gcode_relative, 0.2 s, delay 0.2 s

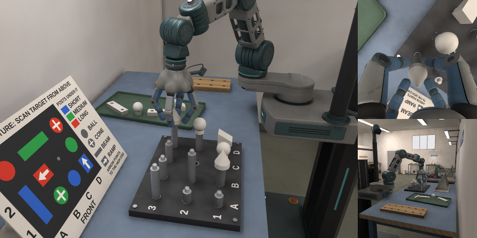R 467 349 127, 3 3 -100, 8 100 3, 49, tips 0 -34 157, 34 0 157, 0 34 158, -35 0 157. Base. Camera 296 1174 571, 16 -87 -47, -98 -19 0

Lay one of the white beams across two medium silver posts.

G91 G1 X1.0 Y-2.9 Z22.1 A0.0 B0.0 C0.0 S49.3
